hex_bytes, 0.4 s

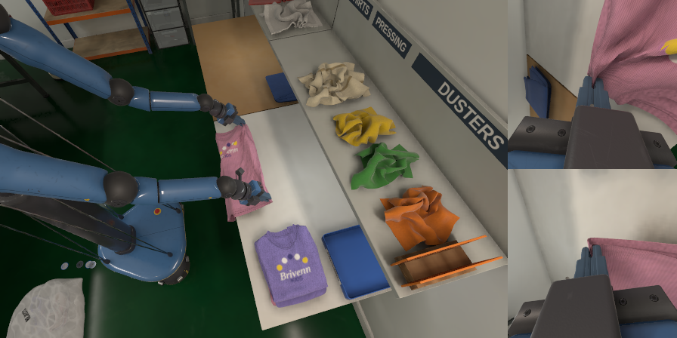R 25 911 410, 65 74 15, -68 66 -33, 4. L -88 910 812, 65 74 15, -70 67 -26, 4. Base. Camera 1002, -3 86 51, 100 3 0

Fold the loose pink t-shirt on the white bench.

800800800800800800F1F800800800800800800FFF84F800800
